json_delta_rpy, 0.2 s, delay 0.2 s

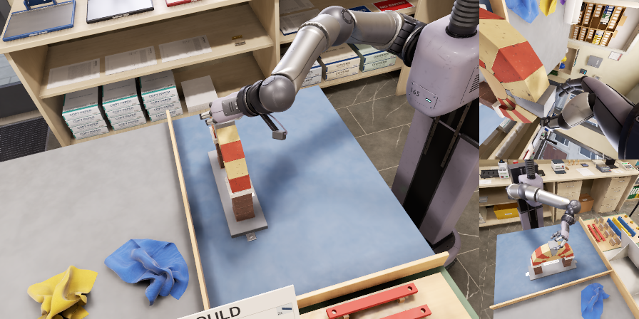R 641 -147 287, -20 -74 -65, 96 -27 0, 54, tips 13 6 105, 20 72 105, 6 72 105, -8 35 49. Base. Camera 898 499 868, -27 -63 -73, -86 49 -10

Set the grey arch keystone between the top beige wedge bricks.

{"arm": {"position": {"x": -38.6, "y": 4.8, "z": 6.3}, "rotation": {"roll": 11.5, "pitch": -3.1, "yaw": -0.3}, "grip": 0.74, "ring": {"ring_x": 0.0, "ring_y": -0.1, "ring_z": 1.6}}}
